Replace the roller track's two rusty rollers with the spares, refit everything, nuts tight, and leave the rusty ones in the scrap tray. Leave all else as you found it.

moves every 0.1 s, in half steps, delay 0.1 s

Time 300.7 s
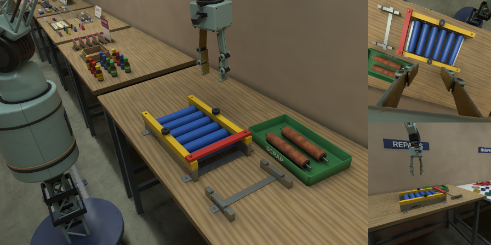C532 R516610511500600500436500577080e428447519

hold
hold
hold
hold
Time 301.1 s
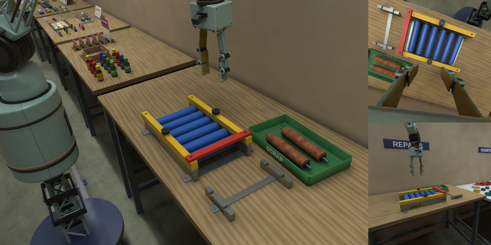C532 R516610511500600500436500577080e428447519

done
